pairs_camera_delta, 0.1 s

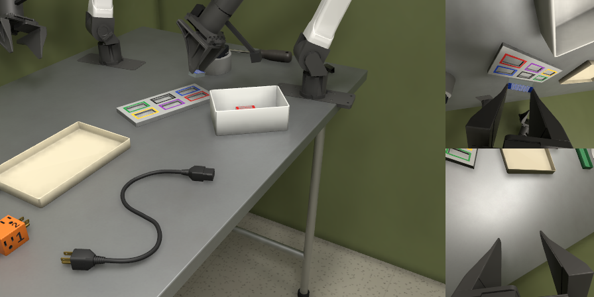R -472 -233 1189, 13 98 -12, -56 -3 -83, 75. L -57 -190 1171, -60 67 45, -44 19 -88, 44. Camera 1334, -1 -85 -52

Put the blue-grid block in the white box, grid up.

L: position x=+26 y=+5 z=-28 rotation rx=+0.2 ry=-14.1 rz=-1.7 grip=-3
